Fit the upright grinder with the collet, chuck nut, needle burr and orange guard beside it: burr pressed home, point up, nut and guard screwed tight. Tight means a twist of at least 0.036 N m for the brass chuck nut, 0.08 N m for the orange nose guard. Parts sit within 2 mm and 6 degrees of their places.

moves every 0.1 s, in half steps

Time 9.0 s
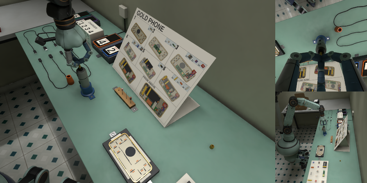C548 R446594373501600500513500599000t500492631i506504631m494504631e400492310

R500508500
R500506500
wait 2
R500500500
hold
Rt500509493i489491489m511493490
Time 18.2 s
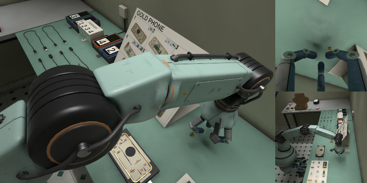C548 R557616317501600500450500586025t500479632i518510632m482510632e480539280

R453498537500560500500
R475502519500536500500
R492500507
hold
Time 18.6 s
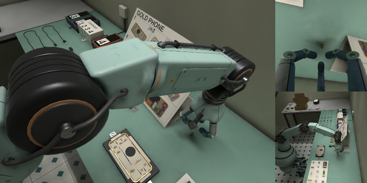C548 R552616321501600500470500595025t500479632i518510632m482510632e476535282

R500500500500500500500
hold
hold
R500522500
R497546501
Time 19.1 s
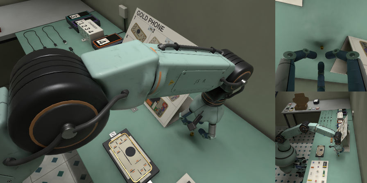C548 R552620321501600500470500595025t500479632i518510632m482510632e476535282

R495564502
R496570500
R497558501
R500536500
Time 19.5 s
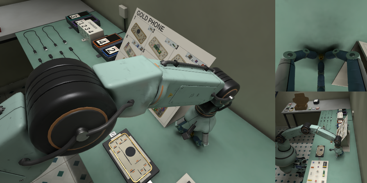C548 R551633321501600500470500595025t500479632i518510632m482510632e478540284

R500516500
hold
hold
R500500500
Rt500505500i496498500m504498500
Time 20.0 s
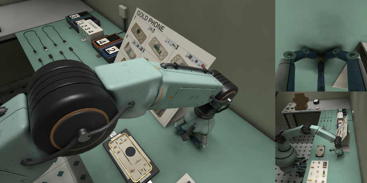C548 R551634321501600500470500595025t500479632i518510632m482510632e478541284

hold
Rt500505500i496497500m504498500
Rt500504500i496497500m504498500
Rt500504500i496497500m504498500
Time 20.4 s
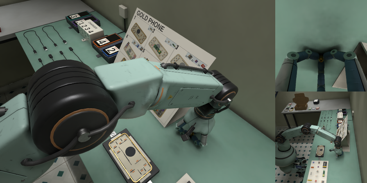C548 R551634321501600500470500595013t500486632i513507633m487507632e478541284

Rt500504500i496498500m504498500
Rt500504500i495498500m504498500
Rt500500499i498499498m502499498
Rt500502497i495497495m505497495
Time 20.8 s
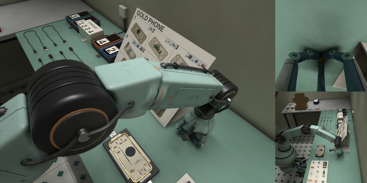C548 R551634321501600500470500595009t500487633i511506633m489507633e478541284

Rt500505495i492495493m508495493
Rt500506496
hold
hold
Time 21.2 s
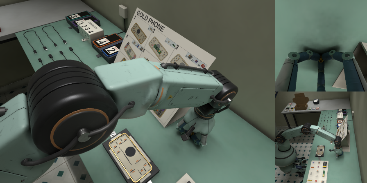C548 R551634321501600500470500595007t500488631i510505631m490506631e478541284

R500478500
R500450500
R500418500
R496394498
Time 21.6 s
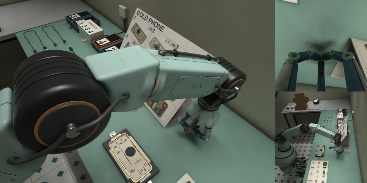C548 R551621321501600500470500595007t500488631i510505631m490506631e477536283

R486386488499494502500
R472396479499484502500
R456432471500470500500
R438464471500458500500
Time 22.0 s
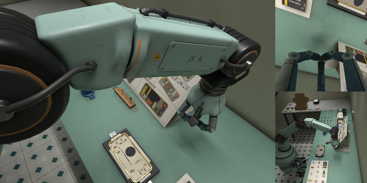C548 R544602316501600500455500589007t500488631i510505631m490506631e469521279

R417480497499442502500
R402484527499430502500
R395484553500424500500
R398482565500424500500
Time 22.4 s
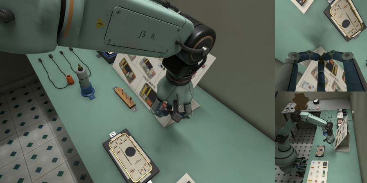C548 R523599323501600501416501555007t500488631i510505631m490506631e455508279

R398480570499422502500
R395480571499420502500
R396482569499422502500
R396480569501422503500
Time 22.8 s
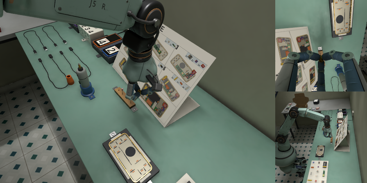C548 R500594339501600500400501498007t500488631i510505631m490506631e442502282

R399480568501422503500
R398482570502422501500
R398482570502424501500
R395482571499424502500
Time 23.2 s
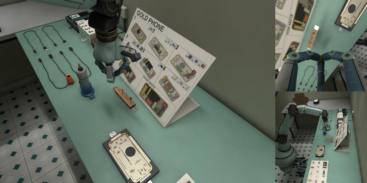C548 R478590354500600501418501443007t500488631i510505631m490506631e433500285

R396484569499432502500
R395486566502442501500
R396490560502456501500
R401496556501470503500
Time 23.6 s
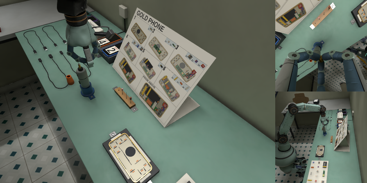C548 R455588368500600500446500416007t500488631i510505631m490506631e425501289

R424508540501484503500
R455516522502494501500m506495496
R479512510
R494504504
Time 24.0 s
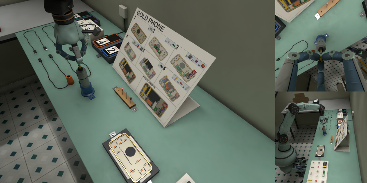C548 R446590373500600501451501413007t500488631i510505631m489506631e422502293

hold
hold
hold
R500504500
R500508500
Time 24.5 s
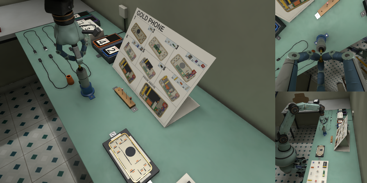C548 R446590373500600501450501413007t500488631i510505631m489505631e422502293

R500512500
R500512500
R500510500
R501510498
